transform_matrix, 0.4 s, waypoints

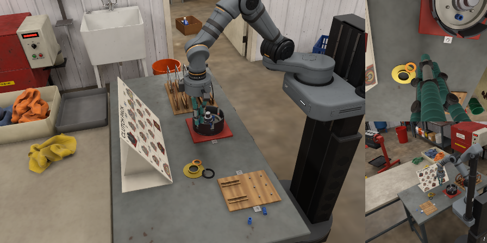R 552 15 1023, 2 2 -100, -65 -76 -2, 10. Base. Camera 771 960 1753, -13 -79 -60, -98 21 -6
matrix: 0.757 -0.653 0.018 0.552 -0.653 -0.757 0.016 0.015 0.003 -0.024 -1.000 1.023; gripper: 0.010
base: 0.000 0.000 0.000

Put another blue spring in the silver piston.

matrix: 0.578 -0.816 -0.004 0.499 -0.816 -0.578 0.004 -0.093 -0.005 0.001 -1.000 1.027; gripper: 0.000
